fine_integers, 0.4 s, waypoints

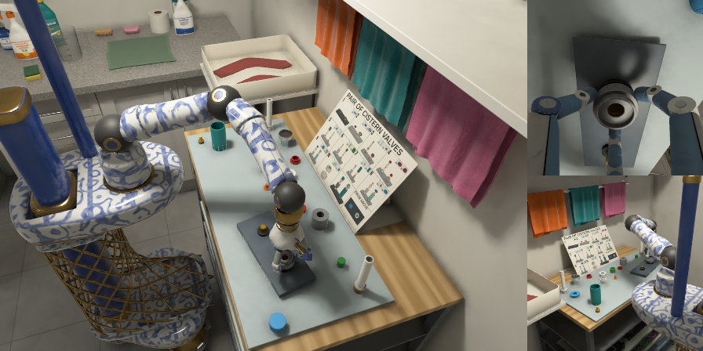R 444 -401 905, -1 -1 -100, -96 28 0, 55, tips 0 -35 147, 31 18 146, -31 17 147. Base. Camera 195 -955 1815, 23 68 -70, 95 -31 0
44431,-40137,90455,18814,-25062,20,5471,0,-3457,14650,3114,1807,14629,-3097,1730,14655,0,0,0

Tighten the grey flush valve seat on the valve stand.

44403,-40110,90477,18815,-25052,25,6477,0,-4019,14659,3562,2057,14632,-3539,1975,14657,-6,6,1
